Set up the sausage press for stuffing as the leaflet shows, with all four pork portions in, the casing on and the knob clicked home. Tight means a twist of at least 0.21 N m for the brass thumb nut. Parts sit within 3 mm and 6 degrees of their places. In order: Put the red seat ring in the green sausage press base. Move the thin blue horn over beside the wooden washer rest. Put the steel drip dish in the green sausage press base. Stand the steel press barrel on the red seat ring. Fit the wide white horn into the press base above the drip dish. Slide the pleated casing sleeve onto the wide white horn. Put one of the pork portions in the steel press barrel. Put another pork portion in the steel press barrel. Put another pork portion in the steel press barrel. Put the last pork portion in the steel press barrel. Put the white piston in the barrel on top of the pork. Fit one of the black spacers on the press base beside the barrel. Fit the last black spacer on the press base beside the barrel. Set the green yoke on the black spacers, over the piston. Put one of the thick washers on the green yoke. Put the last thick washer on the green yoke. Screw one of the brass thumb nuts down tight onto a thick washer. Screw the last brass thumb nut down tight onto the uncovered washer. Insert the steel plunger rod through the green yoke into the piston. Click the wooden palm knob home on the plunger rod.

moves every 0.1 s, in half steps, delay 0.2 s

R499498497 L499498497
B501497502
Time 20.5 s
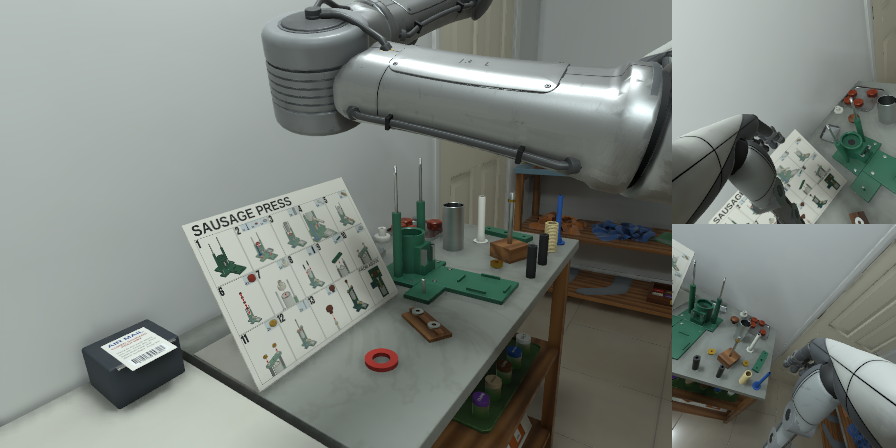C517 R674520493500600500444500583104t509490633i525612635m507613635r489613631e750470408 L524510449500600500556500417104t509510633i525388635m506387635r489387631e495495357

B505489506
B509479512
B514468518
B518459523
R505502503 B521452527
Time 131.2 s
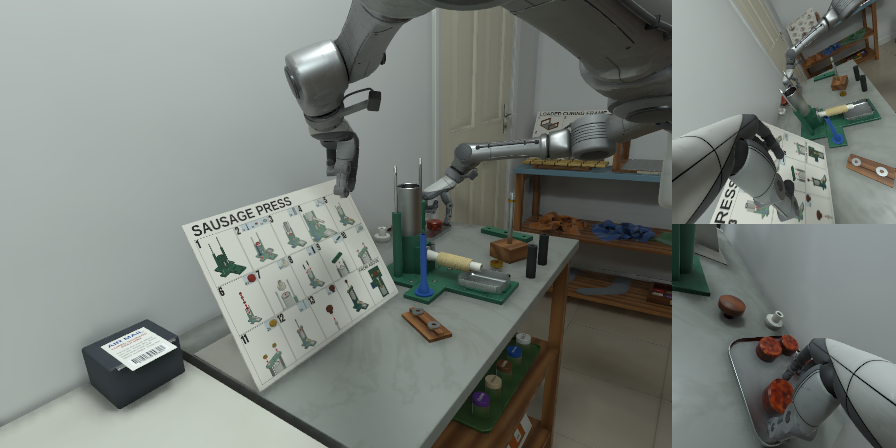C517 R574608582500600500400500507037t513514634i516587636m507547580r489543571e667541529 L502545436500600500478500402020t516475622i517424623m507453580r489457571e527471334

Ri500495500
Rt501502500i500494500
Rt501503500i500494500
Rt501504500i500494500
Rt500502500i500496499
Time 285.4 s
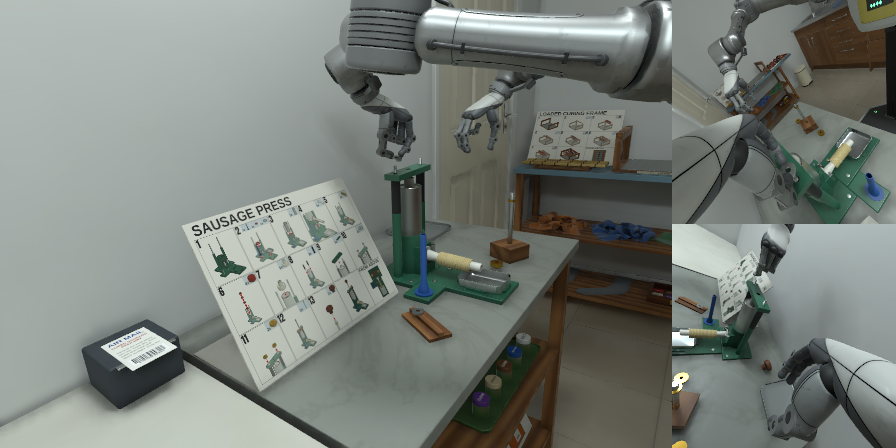C517 R598545551500600499400500492053t513516634i526585635m507586636r489544571e708472546 L531538490500600499415500447007t517466622i518435624m507451569r489453561e517483394

hold
L499500496
hold
hold
hold
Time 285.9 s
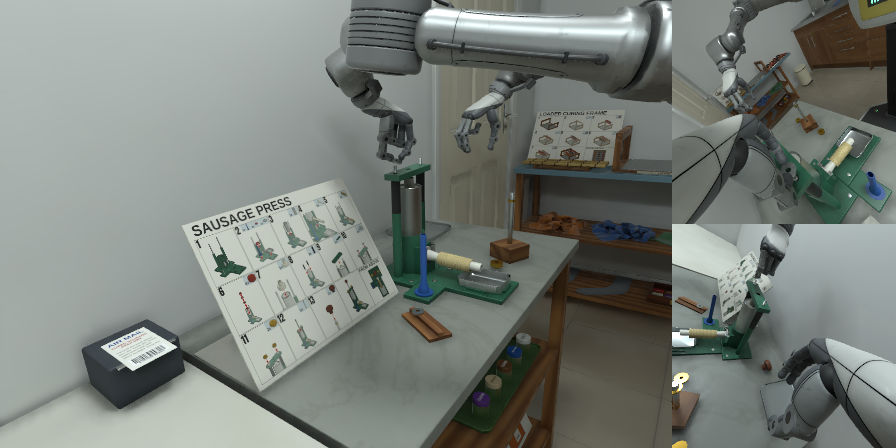C517 R598545551500600499400500492053t513516634i526585635m507586636r489544571e708472546 L531540491500600500415500447007t517466622i519435624m507451568r489453561e518483394

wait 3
L501498494
hold
hold
L500498497
hold
L499498498495500497500
L498498501489500493500
L497500502487500490500
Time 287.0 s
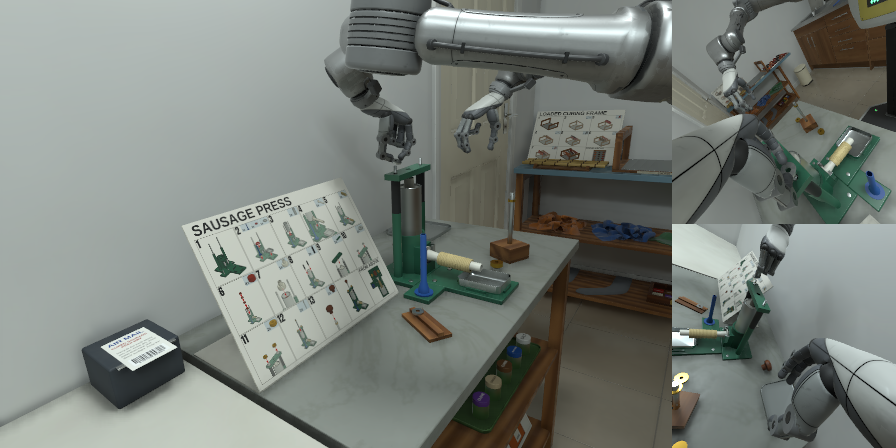C517 R598545551500600499400500492053t513516634i526585635m507586636r489544571e708472546 L531540490500600500415500447007t517466622i519435624m507451568r489453561e517483394

L497500502487500490500
L496500501485500491500
L497500500487500493500
L500502500493500495500
L500504497
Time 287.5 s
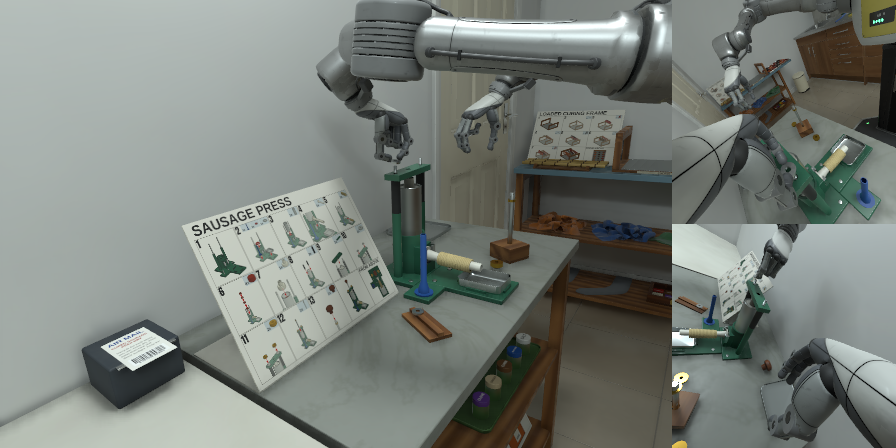C517 R598545551500600499400500492053t513516634i526585635m507586636r489544571e708472546 L530540491509599488415501447007t517466622i519435624m507451568r489453561e520485401

L501504494
L501504494
L500504497
L500506497
L500506497
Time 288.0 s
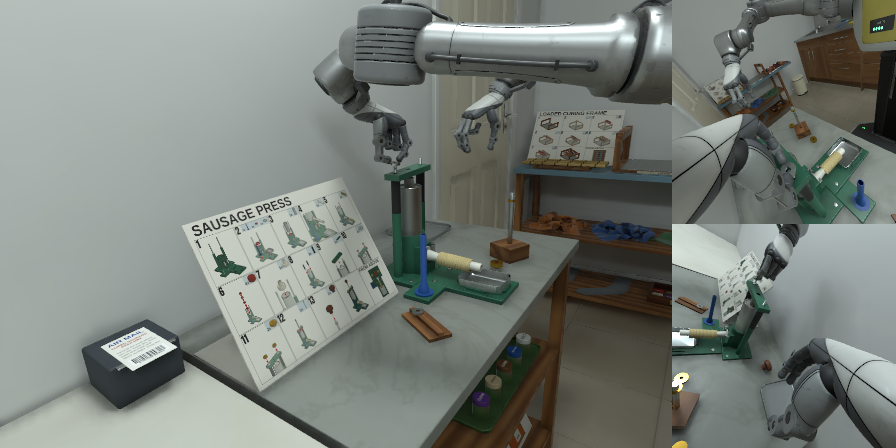C517 R598545551500600499400500492053t513516634i526585635m507586636r489544571e708472546 L530541491511598485415501447007t517466622i519435624m507451568r489453561e520486403

L500504497
L502504496
L502504496
L500506497
L500506497
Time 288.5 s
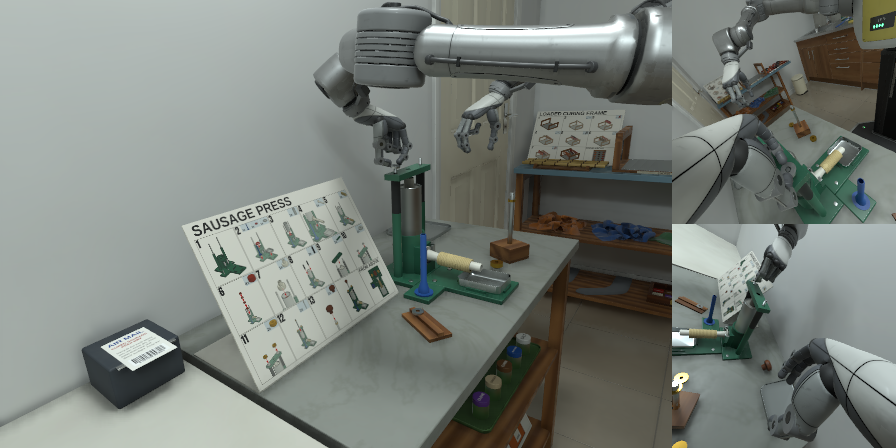C517 R598545551500600499400500492053t513516634i526585635m507586636r489544571e708472546 L530543491511598485415501447007t517466622i519435624m507451568r489453561e520487404

L500504497e503502510
L502502496e503498508
L502500496
R500498497
hold
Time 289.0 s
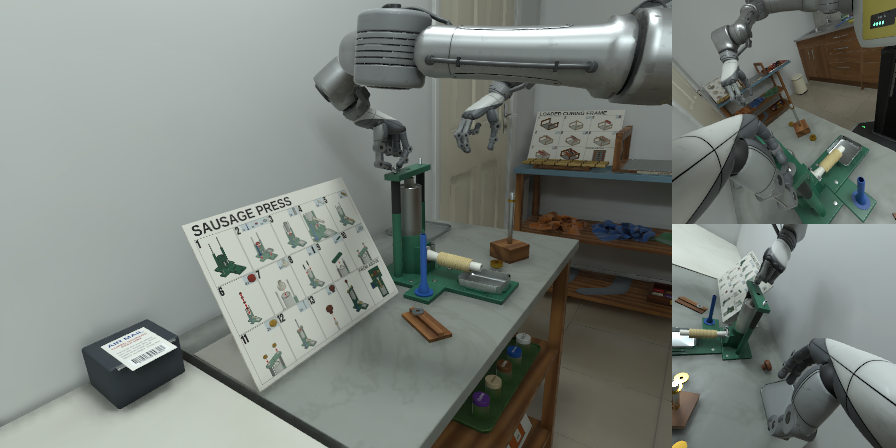C517 R598545551500600499400500492053t513516634i526585635m507586636r489544571e708472546 L530545491511598485415501447007t517466622i519435624m507451568r489453561e520487404

hold
L500498497t501494498i500506497
L500496497t500498499i500502499
L500494497t500501500i500499500
L500490497
L499478498t500502500
L498464497t499504500i499495500m500501504r500501503
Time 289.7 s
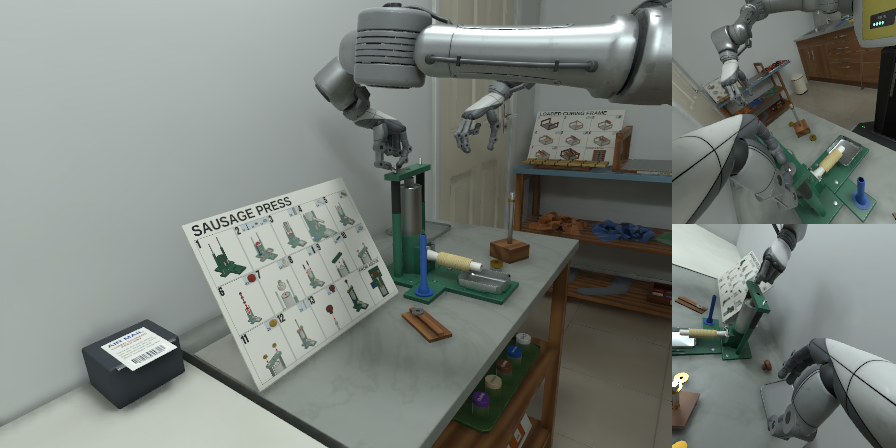C517 R598545551500600499400500492053t513516634i526585635m507586636r489544571e708472546 L530544491511598485415501447007t517466622i519435624m507451568r489453561e520487404

L498456484t499507501i499492500m500502508r500501506
L500456464501500502500t499508501i499491500m500502508r500501506
L504472434502500503500t499505500m500500506r500501506e482478435
L509492407504500502500m500500505r500502504e477482409
L510516399504500502500i499499500r500502504e478498398
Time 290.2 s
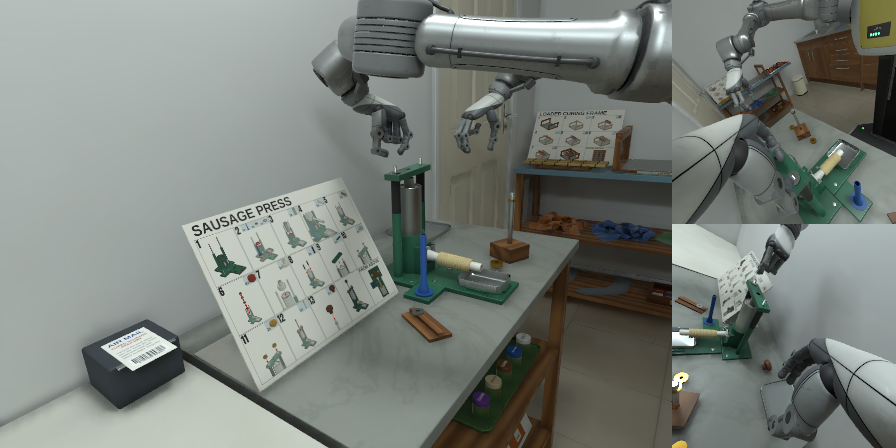C517 R598545552500600499400500492053t513516634i526585635m507586636r489544571e708472546 L530536488510598486415501447016t516472622i518427624m507453575r489455566e519483400

L509540401505500503500e483508404
L508566420505500503500
L508586438504500502500
L506596452504500502500
L505598455504500502500e494540464
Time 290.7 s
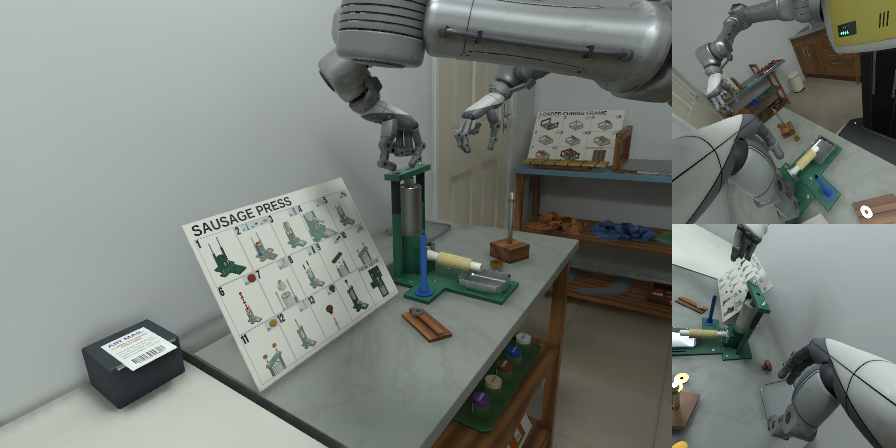C517 R598545551500600499400500492053t513516634i526585635m507586636r489544571e708472546 L532543465506599490415500447020t516475622i517424624m507453580r489457571e514482374

L505598455505500503500e495540468
L507598457505500503500e497546470
L505598458505500503500e499542473
L504598456505500503500e501544472
L505596458505500503500e500544477
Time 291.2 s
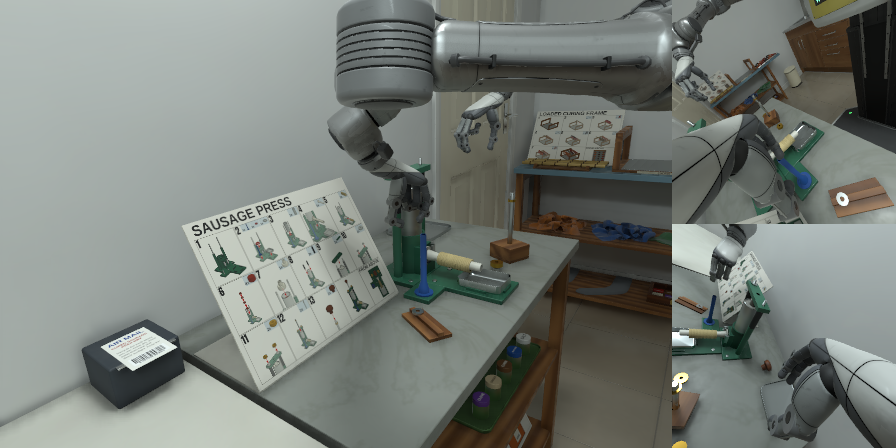C517 R598545551500600499400500492053t513516634i526585635m507586636r489544571e708472547 L533570453504600494415500447020t516475622i517424624m507453580r489457571e513493363

L505592461505500503500
L505580468505500503500
L506566478
L503552488
L501540494501500502500
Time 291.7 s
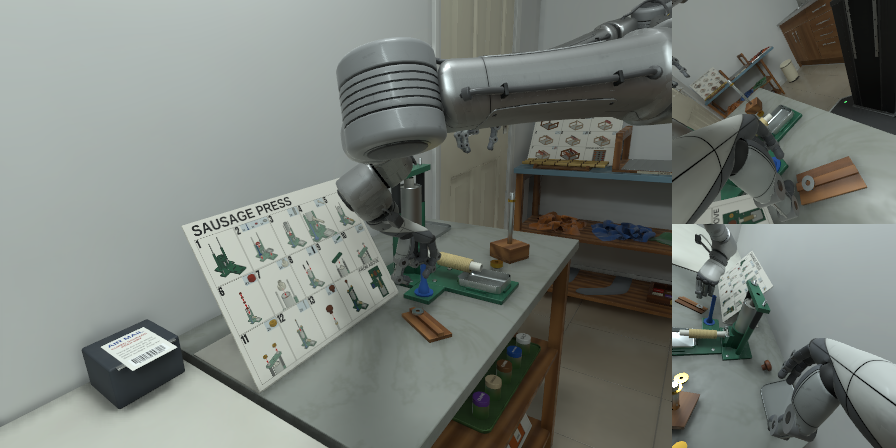C517 R598545551500600499400500492053t513516634i526585635m507586636r489544571e708472546 L534595443501600498415500447020t516475622i517424624m507453580r489457571e513505356

L502526496
L502514496
L502506499
L502504499
hold
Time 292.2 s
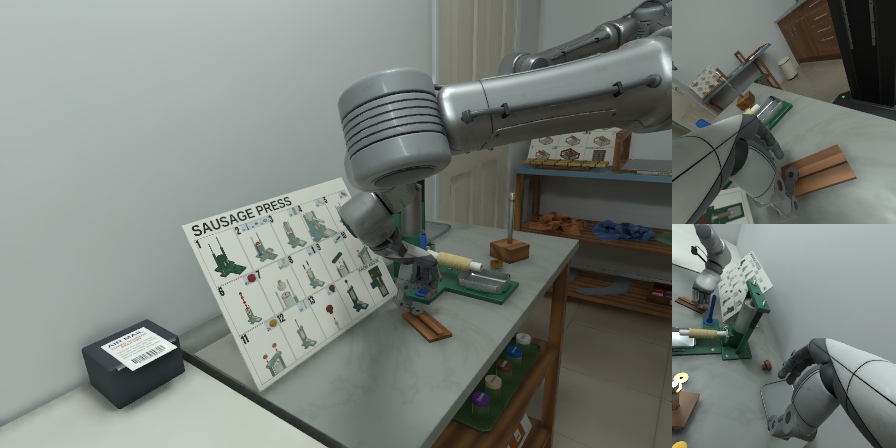C517 R598545551500600499400500492053t513516634i526585635m507586636r489544571e708472546 L534606442500600499415500447020t516475622i517424624m507453580r489457571e514511356

hold
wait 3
L500498500
hold
hold
hold
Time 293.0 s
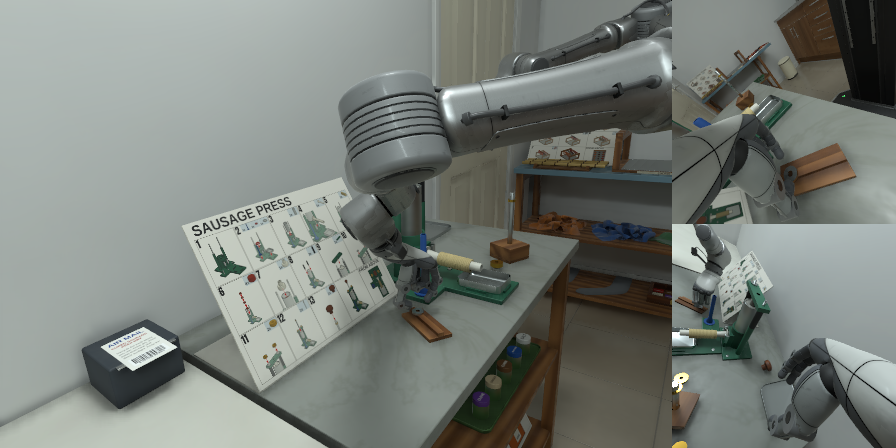C517 R598545551500600499400500492053t513516634i526585635m507586636r489544571e708472546 L534606442500600499415500447020t516475622i517424624m507453580r489457571e514511356

L503510500501500502500e499502508
L503520500
L503520500
L502514499
L500506497
hold
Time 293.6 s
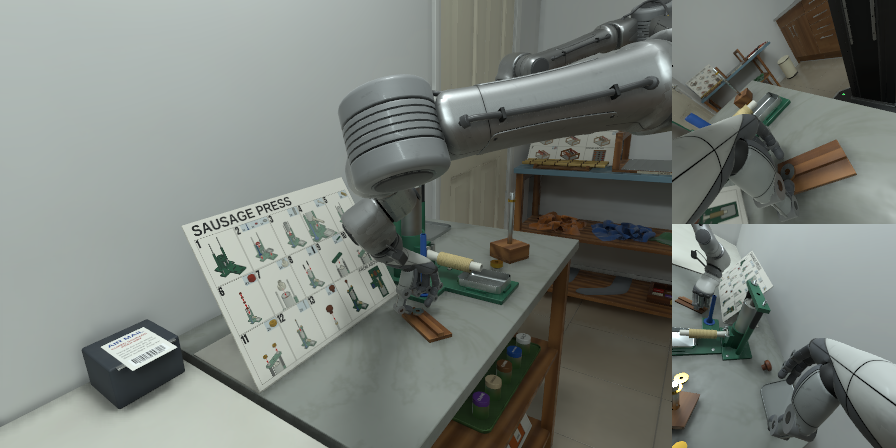C517 R598545551500600499400500492053t513516634i526585635m507586636r489544571e708472546 L534610442500600500415500447020t516475622i517424624m507453580r489457571e514513358

hold
L502500499
hold
hold
Lt501497500i501504499
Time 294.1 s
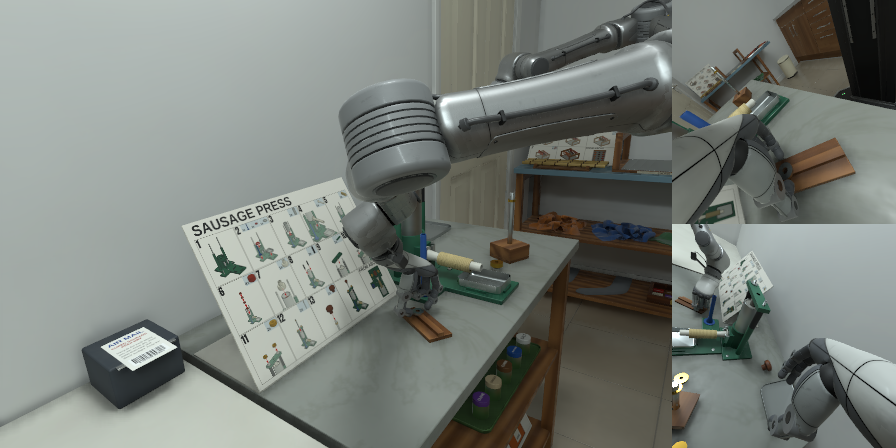C517 R598545551500600499400500492053t513516634i526585635m507586636r489544571e708472546 L534611442500600500415500447020t516475622i517424624m507453580r489457571e514513358

Lt501495500i501506500
hold
Lt501496500i501505500
Lt501496500i501505500
Lt500496500i500505500
Lt501496500i500505500
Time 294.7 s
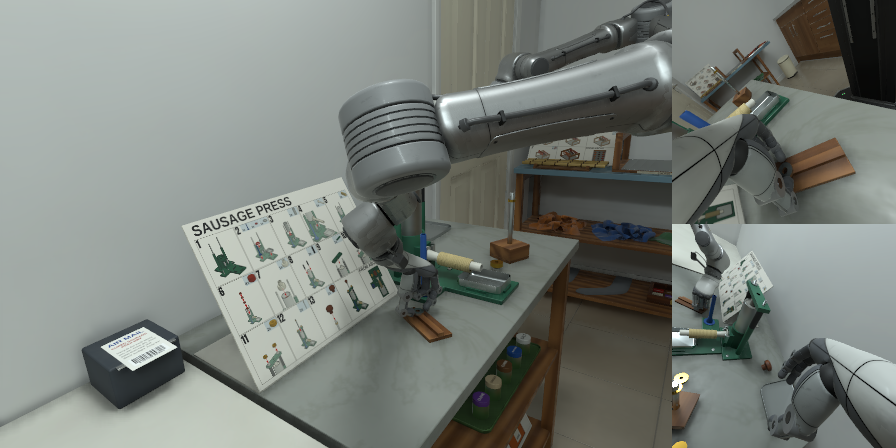C517 R598545551500600499400500492053t513516634i526585635m507586636r489544571e708472546 L534611442500600500415500447012t516470622i518430624m507453580r489457571e514513358

Lt500499500i500502499
Lt500496499i501505498m500500498r500500498
Li501504497m500500496r500500497
Lr500500497
Lt500494498i500505498m500500497r500500497
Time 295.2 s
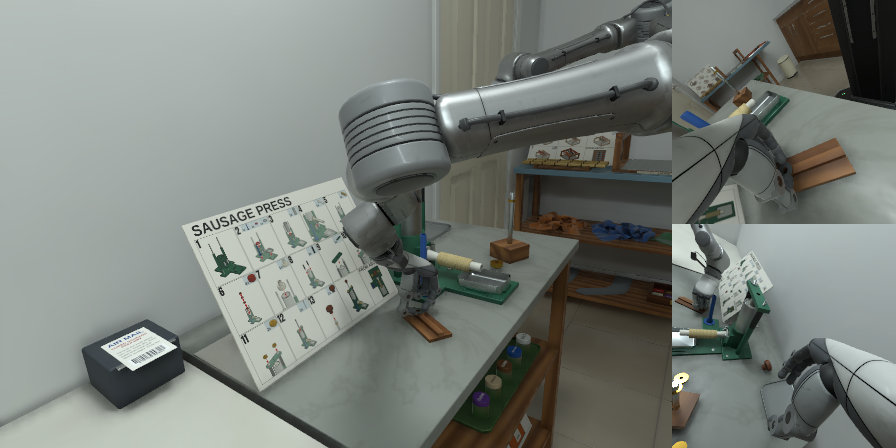C517 R598545551500600499400500492053t513516634i526585635m507586636r489544571e708472546 L534611442500600500415500447008t517468622i518433624m507453579r489457571e514513358

Lt500494499m500500497r500500497
Lt500495499i500503500r500499497
Lm500499498
L500492497
L500478497
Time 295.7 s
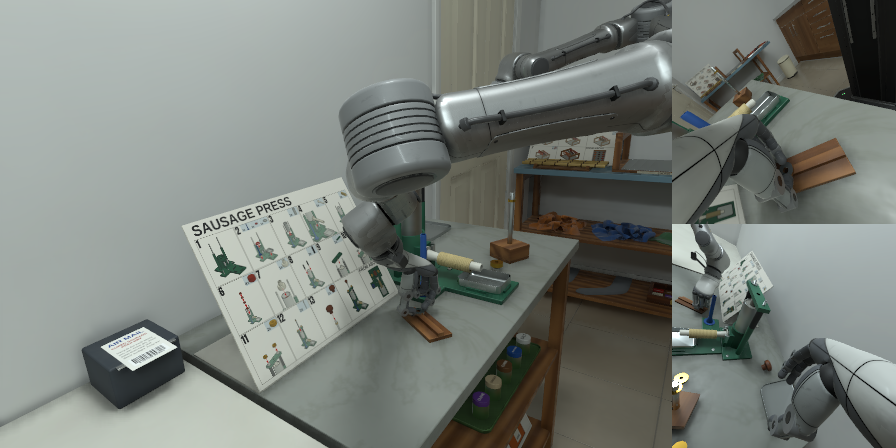C517 R598545551500600499400500492053t513516634i526585635m507586636r489544571e708472546 L534610442500600500415500447007t517467622i519435623m507453574r489456566e514513358

L502464499t500494498i501505498r500499499
L502450503t500494498i501506498m500500499
L503438508t500493498i501507498m500500498r500499498e498466497
L504428512502500499500t500492498i501508497m500500497r500499498e498460504
L505418516t500492497m500500497r500499497
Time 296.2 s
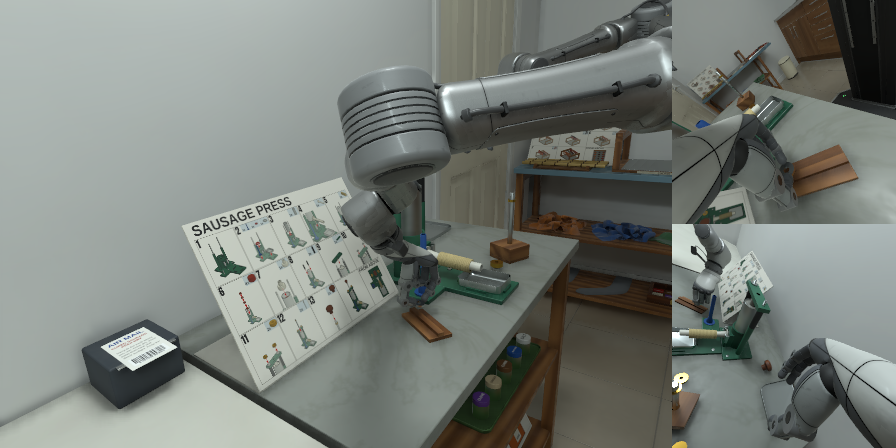C517 R598545551500600499400500492053t513516634i526585635m507586636r489544571e708472546 L534604442499600500415499447007t517466622i518434624m507452573r489455564e513509356

L506406521t500493498m500499497
L507400525t500494498i501507497
L507398525t500493498i501508497e501450514
L507400525t500492497i502508496r500500499
L507400525t500492497i502509496
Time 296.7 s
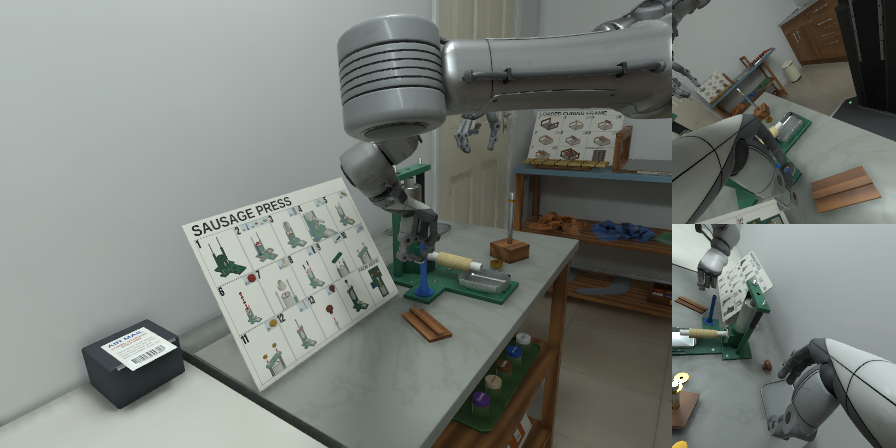C517 R598545551500600499400500492053t513516634i526585635m507586636r489544571e708472547 L535580448500600501415500447007t517466622i518435624m507451568r489454561e513497356

L507400525t500492497
L508400527t500492498e503458523
L510404535t500492498e503458533
L513410549t500493498i501507497e503464549
L514426563t500494498e502476564
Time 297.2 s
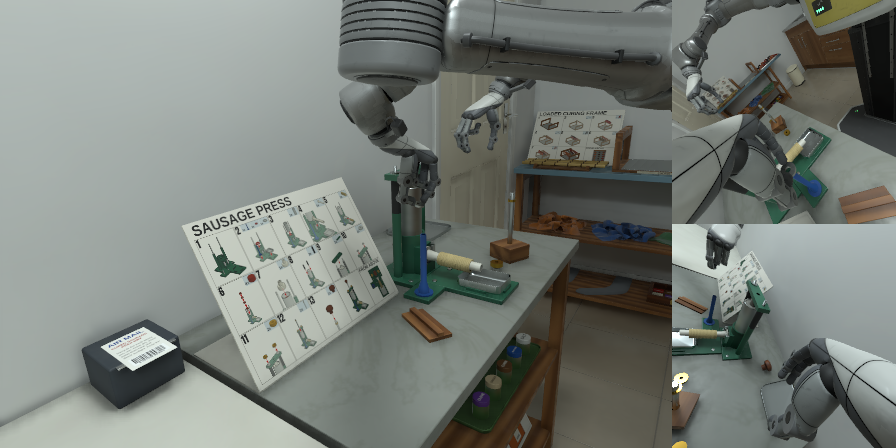C517 R598545551500600499400500492053t513516634i526585635m507586636r489544571e708472546 L537553455500600501415500447007t517466622i519435624m507451568r489454560e514485359

L518440578t499496498i500504498m500500501r500500501e503482579
L521458588t499495499m500501502r500500502e506490589
L521476592t499495499r500501503e510498597
L522488597t500495499i501505498r500501502e515504600
L524494598t499494498i501506497r499500500e520508604
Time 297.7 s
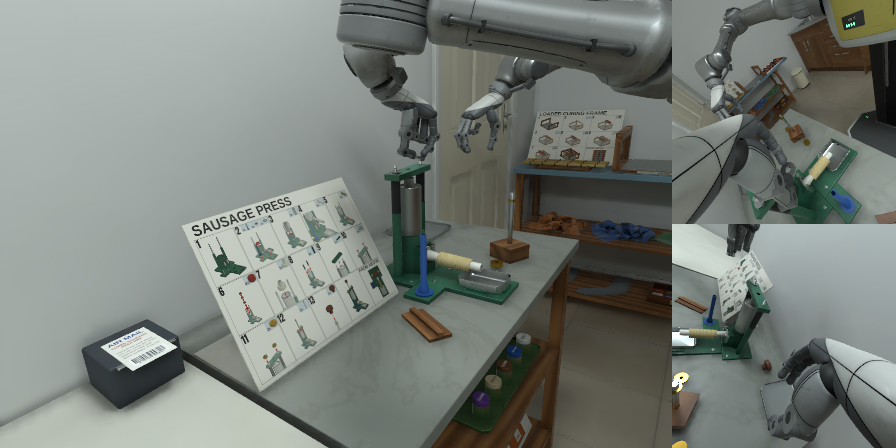C517 R598545551500600499400500492053t513516634i526585635m507586636r489544571e708472546 L541535474500600500415500447007t517466622i518435624m507451569r489454561e516477376

L524498596t499493498i501507497m500500499r500499498e524514598
L521500592t500492497r500499498e530512596
L520504584t500491497i502508496m500499498e532512587
L517508570t500491497e531516575
L510514548t500492497r500500499e523516556
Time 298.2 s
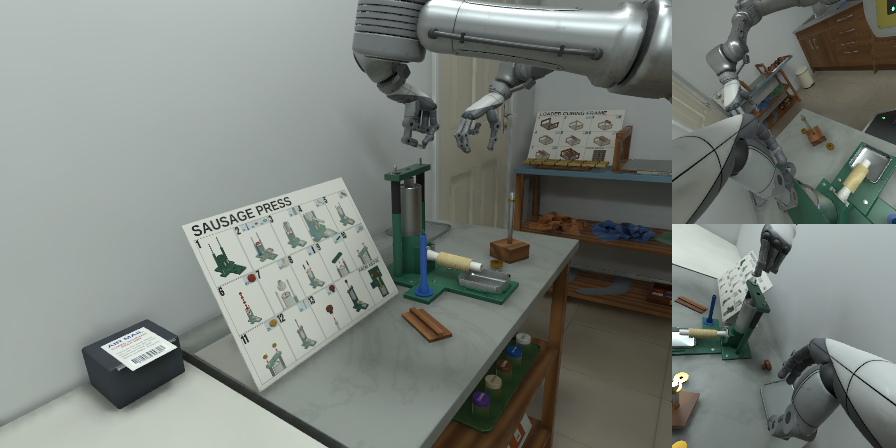C517 R598545552500600499400500492053t513516634i526585635m507586636r489544571e708472546 L547533500501600499415500447006t517466623i518435624m507452569r489454561e521478403

L504522525t500492497
L501524507t500492497
L500518500t500493498i501507497
L500510497t499495498i500505498
L502506499t499496498i500504498m500501502r500500502
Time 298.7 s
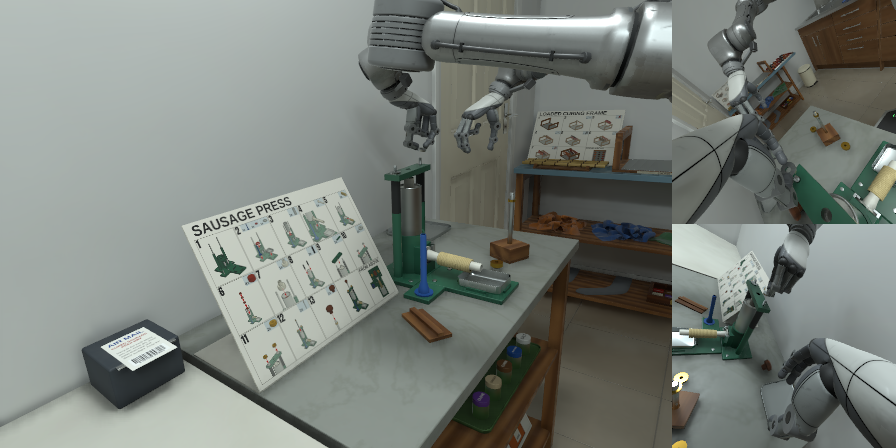C517 R598545551500600499400500492053t513516634i526585635m507586636r489544571e708472546 L549538513500600500415500447007t517466622i519435624m507451568r489454560e526482415

Lt499496498m500501503r500501503
Lt499496499
Lt499496499m500500502r500501502
Lt499496499
Lt499496499m500500501
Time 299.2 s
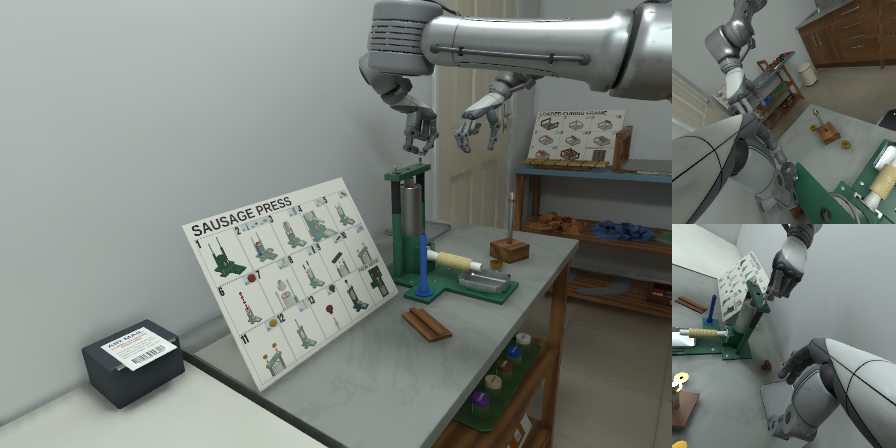C517 R598545552500600499400500492053t513516634i526585635m507586636r489544571e708472546 L550540513500600500415500447006t517466622i519435624m507452571r489455563e526483415

Lt499496499
Lt499496499
Lt499496499
Lt499496499
L501498494t499496499
Lt499496499
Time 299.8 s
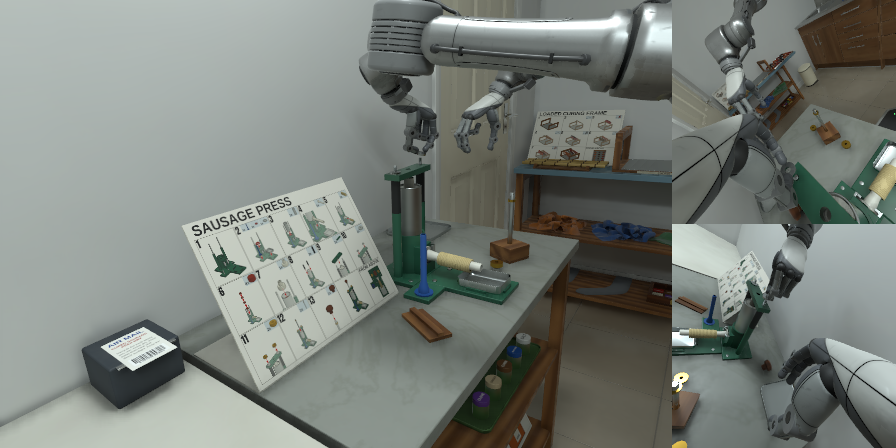C517 R598545551500600499400500492053t513516634i526585635m507586636r489544571e708472546 L549540513500600500415500447006t517466622i519435624m507452572r489455564e526483415

Lt499496499
L499498496t499496499
Lt499496498
Lt499496498
L499498498498500497500t499496498
L497500500492500493500t499496499
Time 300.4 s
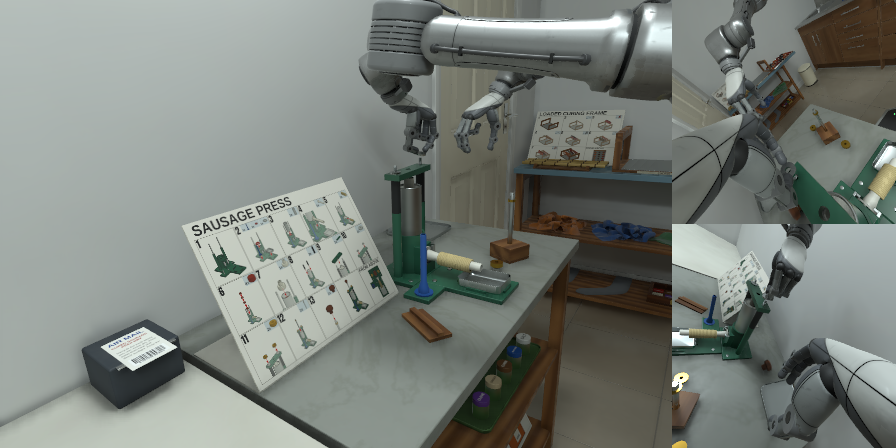C517 R598545551500600499400500492053t513516634i526585635m507586636r489544571e708472546 L549540513500600500415500447006t517466623i519435624m507452572r489455564e526483415

L498500501489500493500t499495499
L498500501491500495500t499495499
L499502498t499496499
L500504497t499496499
L499504496t499496499
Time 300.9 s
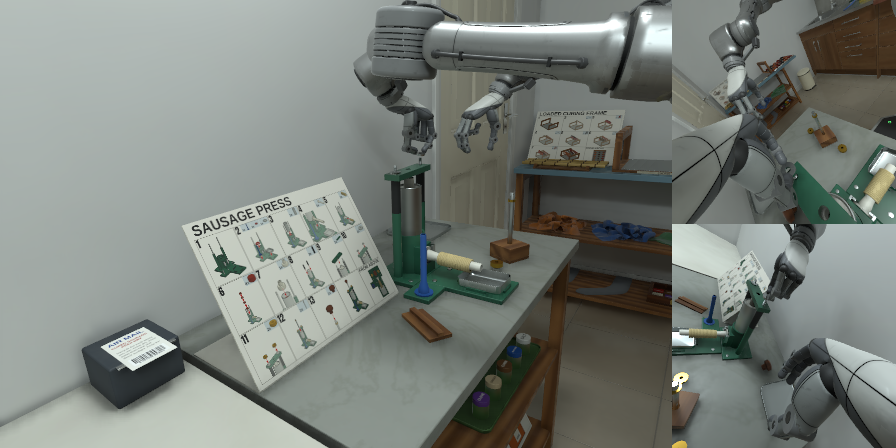C517 R598545552500600499400500492053t513516634i526585635m507586636r489544571e708472546 L549540513505600494415501447006t517466622i519435624m507452572r489455564e528485419

L499504496t499496499
L500504497t499496499
L500504497t499496498
L502506496t499496498
L502506496t499496499
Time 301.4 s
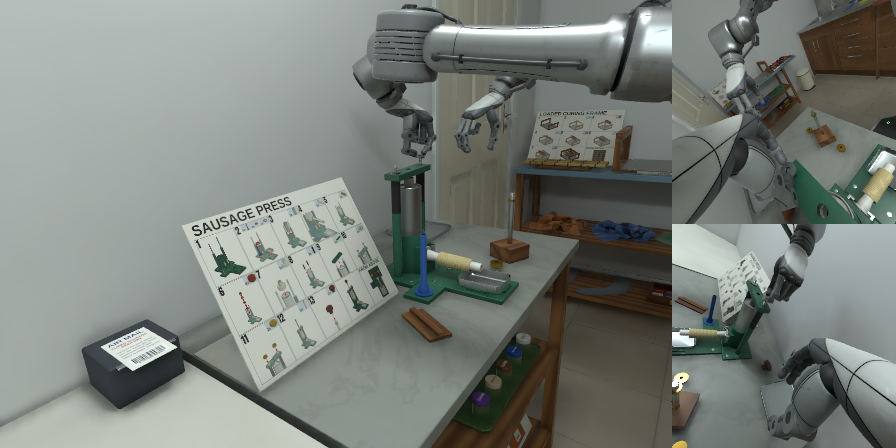C517 R598545551500600499400500492053t513516634i526585635m507586636r489544571e708472546 L549542513505600493415501447006t517466623i519435624m507452572r489455564e528486419

L500504497t499496499
L500504497t499496499
L499504496t499496499
L501504494t499496499
L502504496t499496499
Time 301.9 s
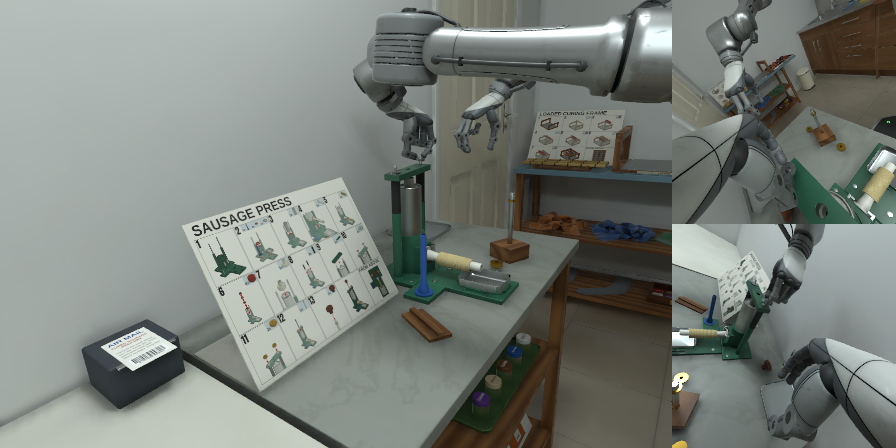C517 R598545551500600499400500492053t513516634i526585635m507586636r489544571e708472546 L549544513505600493415501447006t517466622i519435624m507452572r489455564e528487419

L500504497t499496499
Lt499496499
Lt499496498
L502498496t499496498
Lt499496499
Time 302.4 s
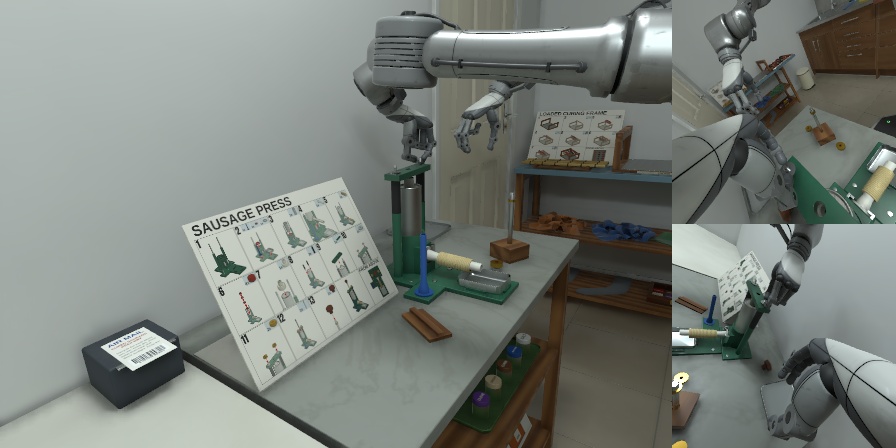C517 R598545551500600499400500492053t513516634i526585635m507586636r489544571e708472546 L549545513505600493415500447006t517466623i519435624m507452572r489455564e528488419

R502500496t500502501i500498500m500498500 Lt499497499i500503499
R507510492500502500500t500504500 L500496497t500499500i500501500
R513526487500504500500t501509500i499495500m500495499r500500498 L500494497t500501500i500499500
R521544481503508500500t500502500i500499500m500499500r500499500 L500492497
R527558476503512500500t500498500i500501500 L500490497t500502500i500498500
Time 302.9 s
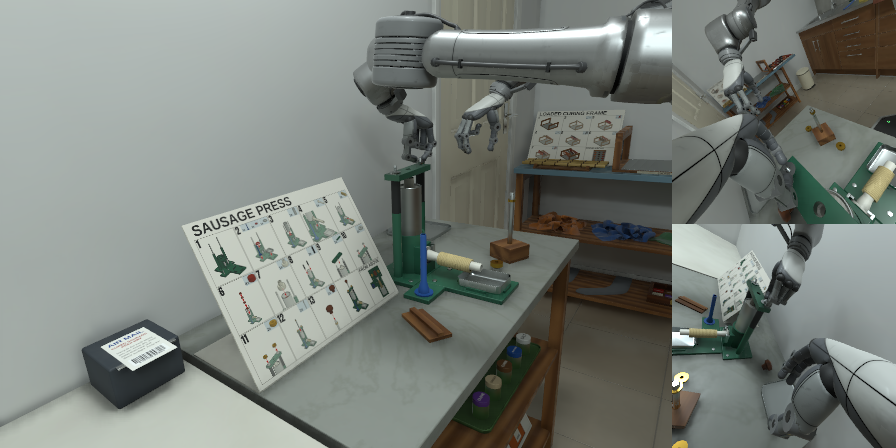C517 R598546551500600499400500492050t513517634i526584635m507584636r489544571e708472546 L549545513505600493415500447006t517466622i518435624m507452572r489455564e528488419

R533572471500514500500m500502500r500500501 L500480497t499504500i499495500m500501503r500501503
R537582466500516500500 L498468494t499507500i499492500m500501506r500501505e505484503
R539586465500518500500 L492460486500494500500t499507500i499492500m500500506r500501506e498476491
R540586464501516502500 L482458474500488500500m500500505e489474473
R540588464501516502500 L472468451501482502500t500502500r500500503e474476444
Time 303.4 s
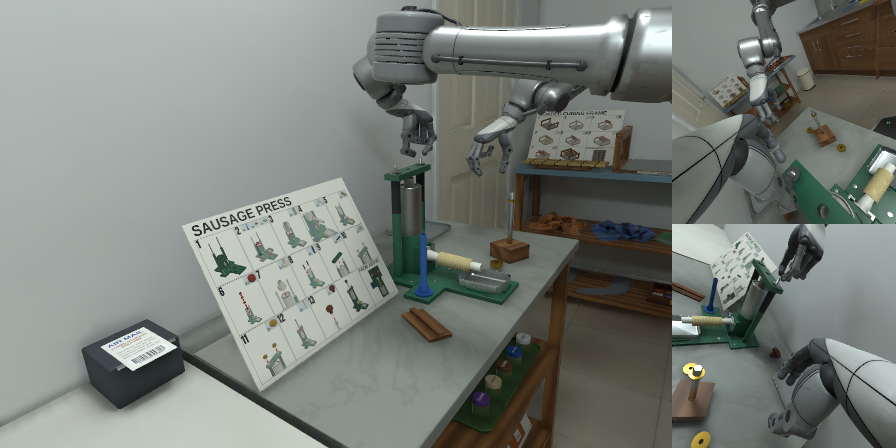C517 R606563545501600500400501504049t513518634i526584635m507583635r489543571e713480547 L548541513505600494415501447012t516470622i518430624m507453575r489456566e528485419

R539588465501516502500 L460484430501474502500e463478417
R534582466500516500500 L452496416501468502500e462480400
R532578470500516500500 L448502411501466502500e467484393
R527570476501512502500 L450506410501466502500m500500501e476482394
R520562484501508502500 L450510410501466502500e484480395
